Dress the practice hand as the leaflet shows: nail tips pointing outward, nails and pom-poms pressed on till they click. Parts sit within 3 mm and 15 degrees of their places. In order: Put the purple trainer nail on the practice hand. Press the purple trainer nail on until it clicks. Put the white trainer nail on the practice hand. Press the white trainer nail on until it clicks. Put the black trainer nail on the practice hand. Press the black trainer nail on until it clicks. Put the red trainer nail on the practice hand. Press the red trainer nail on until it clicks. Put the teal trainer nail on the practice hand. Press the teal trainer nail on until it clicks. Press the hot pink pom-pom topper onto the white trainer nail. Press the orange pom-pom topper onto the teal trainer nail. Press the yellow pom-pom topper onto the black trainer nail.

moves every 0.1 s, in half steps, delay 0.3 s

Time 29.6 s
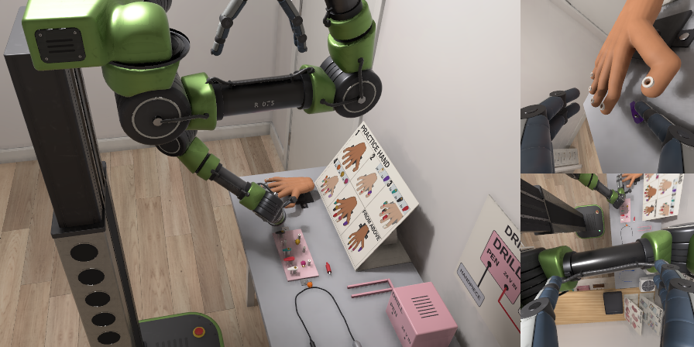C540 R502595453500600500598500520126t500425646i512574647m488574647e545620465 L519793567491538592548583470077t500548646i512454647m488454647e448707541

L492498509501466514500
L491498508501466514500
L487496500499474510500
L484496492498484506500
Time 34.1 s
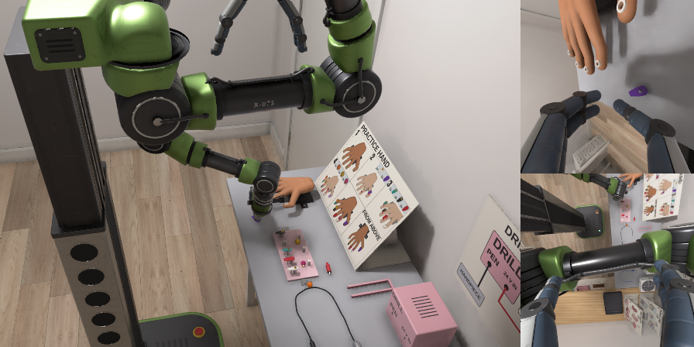C540 R502595453500600500598500520126t500425646i512574647m488574647e545620465 L506790557487572568501569428019t500518645i512482646m488482646e433708546

L498504499471534507500
L500504500471534507500
L500504500471534510500
L498506499471532510500
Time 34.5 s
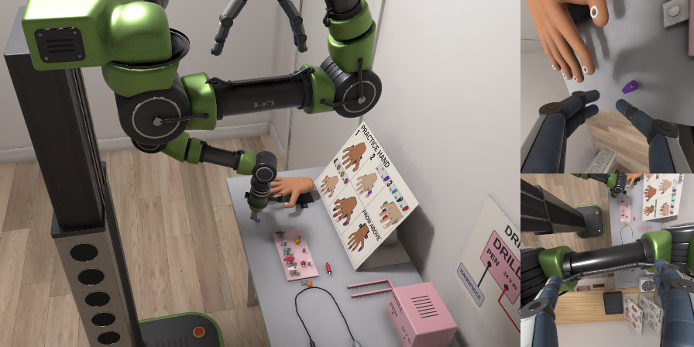C540 R502595453500600500598500520126t500425646i512574647m488574647e545620465 L506790557496583556482555418022t500521645i512481646m488481646e429708546

L500506497471532510500
L500508500471532507500
L500508500471534507500
L500508500470534508500
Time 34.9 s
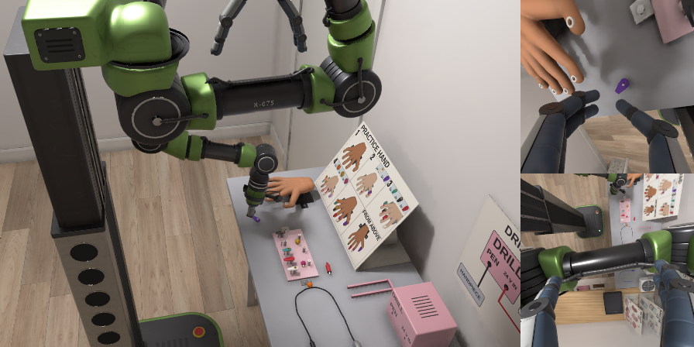C540 R502595453500600500598500520126t500425646i512574647m488574647e545620465 L507792556501591541462538416022t500521645i512481646m488481646e430708546

L500508500471534510500
L500508500471532510500
L500508500472532508500
L501506498476526506500
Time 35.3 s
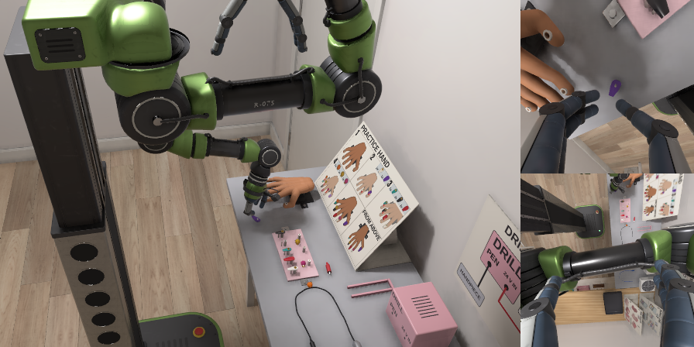C540 R502595453500600500598500520126t500425646i512574647m488574647e545620465 L507793556504597523443521420022t500521645i512481646m488481646e433708546

L500504500481522505500
L498502499
hold
hold
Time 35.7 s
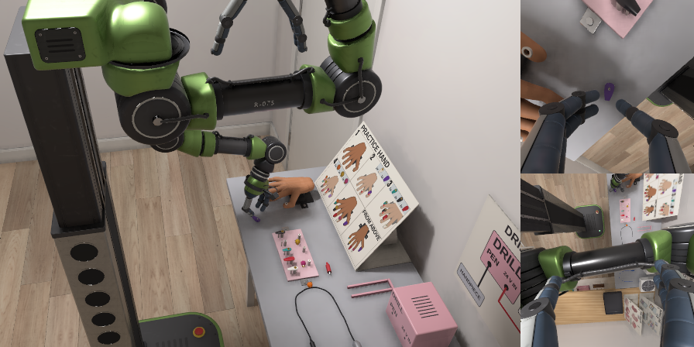C540 R502595453500600500598500520126t500425646i512574647m488574647e545620465 L507795555501600505428505430022t500521645i512481646m488481646e440708548

hold
hold
hold
hold
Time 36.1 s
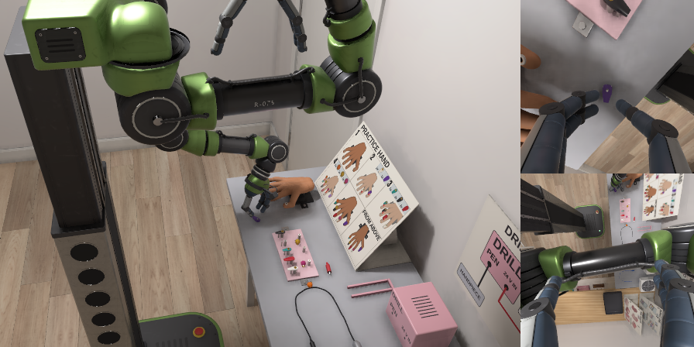C540 R502595453500600500598500520126t500425646i512574647m488574647e545620465 L507795555500600500425500434022t500521645i512481646m488481646e442708548

L498506499499498502500t500499500i500501500m500501500
L497514500499494502500t500496499i500503499m500503499
L497520500500492500500t500499500i500501500m500501500
L497522500500490500500t500497499i500503499m500503499
L497522500t500498501i500502501m500502501
L500522500t500498500i500501500m500501500
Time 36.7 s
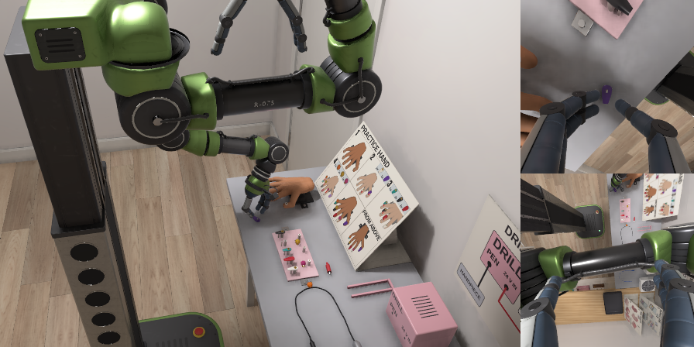C540 R502595453500600500598500520126t500425646i512574647m488574647e545620465 L507797555500600500426499433019t500519645i512482646m488482646e442708548

L498518499t500499501i500501501m500501501
L500514500m500501500
L498508499
L497506500
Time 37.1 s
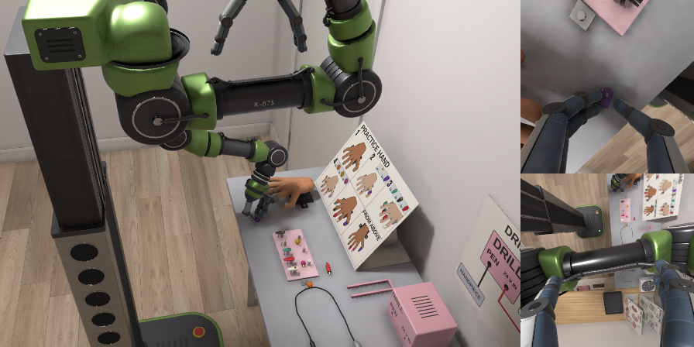C540 R502595453500600500598500520126t500425646i512574647m488574647e545620465 L507801555499600500428499430016t500517645i512484646m488484646e444708549

hold
Lt500495500i500505500m500504500
Lt500494500i500506500m500505500
Li500506500m500505500
Lt500494500i500503500m500505500
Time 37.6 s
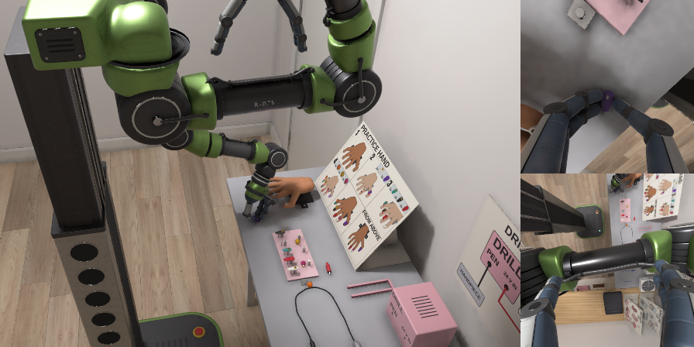C540 R502595453500600500598500520126t500425646i512574647m488574647e545620465 L507803555500600499428499430015t500516646i512484647m488484647e445708549

Lt500500499i500500499m500505500
Lm500505500
Lm500506499
Lt500495498i500504499m500503498
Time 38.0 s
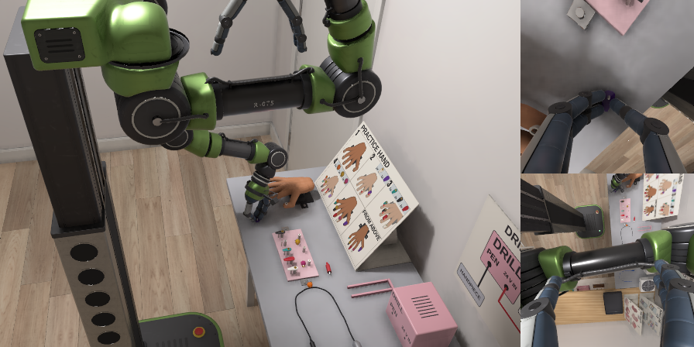C540 R502595453500600500598500520126t500425646i512574647m488574647e545620465 L507802555500600499428499430005t500512646i512489647m488489647e445708549

Lt500492498i500506499m500504498
hold
hold
hold
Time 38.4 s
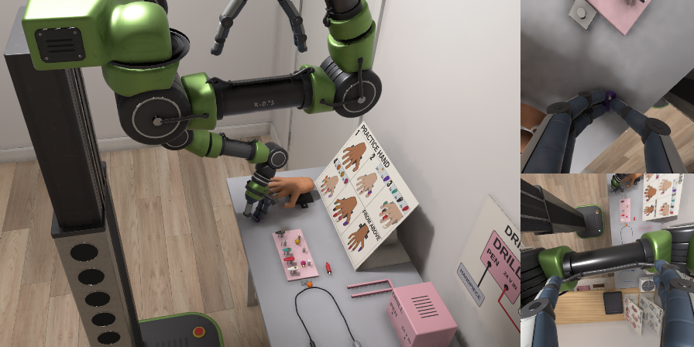C540 R502595453500600500598500520126t500425646i512574647m488574647e545620465 L507803555500600500428500430003t500511645i512490646m488491647e445708549

hold
hold
L497502497
L497500497
hold
